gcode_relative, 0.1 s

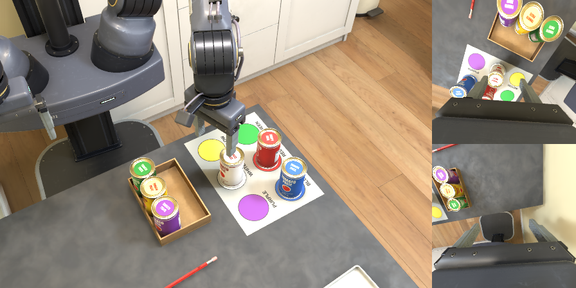R 443 -134 240, 0 0 -100, 0 -100 0, 110. L 510 214 143, 1 0 -100, -90 -44 -1, 70. Camera 1048 -17 874, -57 24 -79, 41 91 -1

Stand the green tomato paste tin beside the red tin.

T2 G91 G1 X-4.2 Y-14.9 Z0.3 A-0.1 B-0.1 C3.8 S70.3
